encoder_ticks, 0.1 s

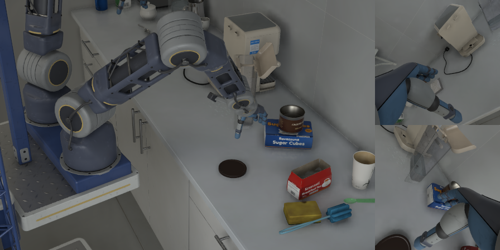R joints 65 44 51 123 -7 0 -38, 656 -230 113, 1 14 -99, 96 28 5, 81, tips 10 -11 103, 18 90 104, 4 95 105, -10 91 102. L joints 21 7 -17 117 45 34 -71, 599 340 300, 0 0 -100, -100 0 0, 81, tips 13 10 103, 18 -89 104, 3 -89 105, -11 -90 102. Torso joints 469. Camera -298 -1358 1067, 46 70 -54, 83 -55 0
2784,2551,2626,3447,1972,2052,1611,81,10,-11,103,18,90,104,4,95,105,-10,91,102,2281,2125,1849,3379,2562,2435,1245,81,13,10,103,18,-89,104,3,-89,105,-11,-90,102,469

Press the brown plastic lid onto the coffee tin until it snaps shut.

2784,2551,2626,3447,1972,2052,1611,81,10,-10,103,18,94,102,4,96,105,-10,91,102,2281,2125,1850,3379,2562,2435,1245,81,13,10,103,18,-89,104,3,-89,105,-11,-90,102,469
